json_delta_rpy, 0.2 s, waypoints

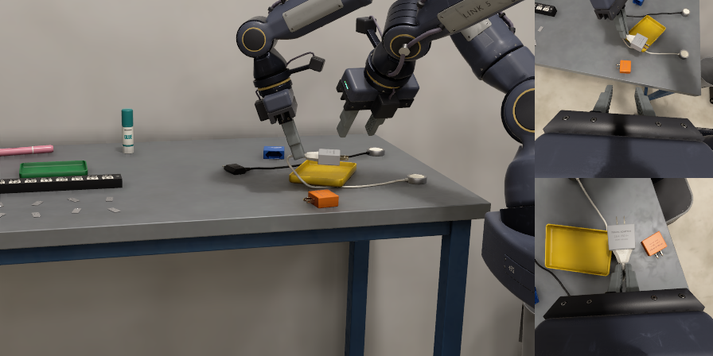R 355 -513 928, -32 14 -94, 38 92 0, 6. L 338 -295 1017, 2 -65 -76, -100 -3 0, 40. Camera 918 950 1304, -31 -91 -26, -95 32 2

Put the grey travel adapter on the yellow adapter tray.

{"right": {"position": {"x": -2.9, "y": -3.0, "z": -3.1}, "rotation": {"roll": 0.1, "pitch": 0.0, "yaw": 10.0}, "grip": 0.00}, "left": {"position": {"x": 0.1, "y": 0.0, "z": 0.0}}}
